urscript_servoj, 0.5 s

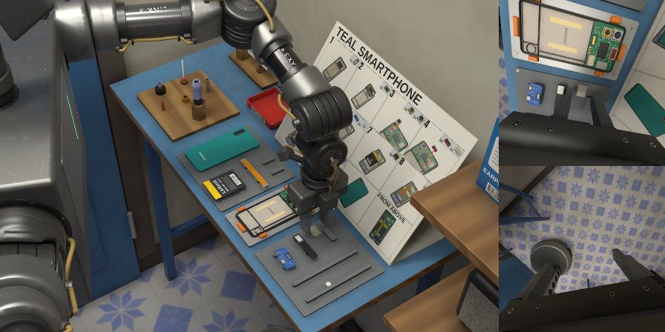R joints -15 121 7 119 -66 21 130, 372 -516 1058, 0 0 -100, 0 -100 0, 110. L joints 90 5 -111 80 -70 3 97, 544 66 856, 0 0 -100, 93 36 0, 33. Torso joints 744. Base. Camera 260 -795 1939, 12 69 -72, 98 -19 -1
servoj([-0.2605, 2.1142, 0.1279, 2.0806, -1.1572, 0.3715, 2.2671]) # right
rq_move(0) # right
servoj([1.5739, 0.0938, -1.9313, 1.4010, -1.2143, 0.0604, 1.6902]) # left
rq_move(179) # left
set_torso([0.744])
set_base([0.000, 0.000, 0.0000])

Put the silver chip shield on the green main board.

servoj([1.5473, 0.0907, -1.9433, 1.3786, -1.1972, 0.0454, 1.6724]) # left
rq_move(200) # left
set_base([0.000, 0.000, 0.0003])
